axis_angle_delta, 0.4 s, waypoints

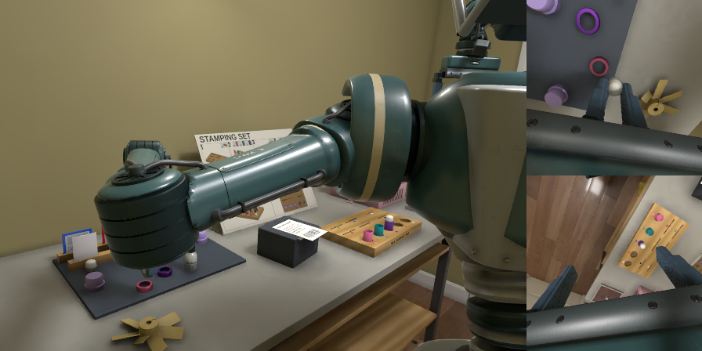R 411 -69 378, 0 0 -100, 0 100 0, 110. L 121 575 72, 0 1 -100, -63 -77 -1, 20. Base. Camera -482 317 414, 97 8 -24, 9 -99 5

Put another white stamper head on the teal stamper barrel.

right position: 0.0 0.0 0.0
left position: 8.7 -12.1 2.8; rotation: -0.82 -0.58 0.02 0.3; gripper: 1.7
base: 0.0 0.0 0.0
